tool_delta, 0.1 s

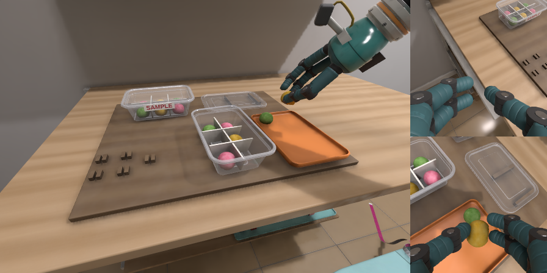R 180 136 345, -48 80 37, 36 -21 91, 19, tips 0 -18 146, 12 18 147, -12 20 147. L -373 61 154, 22 75 62, 94 1 -35, 12, tips 0 15 146, 12 -14 147, -12 -14 147. Base. Head -14 36. Camera 232, 0 59 81, 100 0 0

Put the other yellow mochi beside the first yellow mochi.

R529466511506502491497t500502499i500499500m500498500 L500500500500500500499t500499500i500501500m500501500 B500500500 E500499
